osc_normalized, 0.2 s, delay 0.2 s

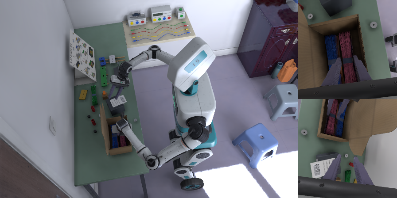R 547 -212 229, 47 29 -83, 86 7 51, 40. L 511 -4 68, 13 -28 -95, -99 -9 -11, 40. Base. Camera 317 862 1673, -1 -58 -81, -100 8 -5

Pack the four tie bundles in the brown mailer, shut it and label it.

[0.000, 0.000, 0.000, 0.000, 0.000, 0.000, 0.37, 0.007, 0.064, 0.191, -0.108, 0.049, 0.177, 0.38, 0.000, 0.000, 0.000]
